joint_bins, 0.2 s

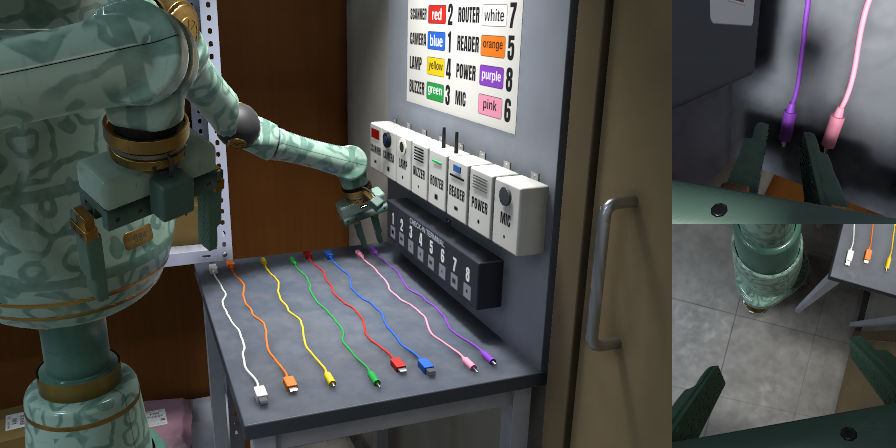R joints 75 59 -69 114 -114 116 -142, 357 -232 1165, -24 26 -93, 39 91 16, 110. L joints -9 49 25 49 65 -62 98, 211 754 854, 15 27 -95, -77 -57 -28, 28. Torso joints 481. Base. Camera 766 -740 1394, -38 88 -30, 92 39 -2

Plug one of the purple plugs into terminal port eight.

128 128 128 129 128 128 128 255 131 127 126 124 127 130 126 65 128 128 128 128
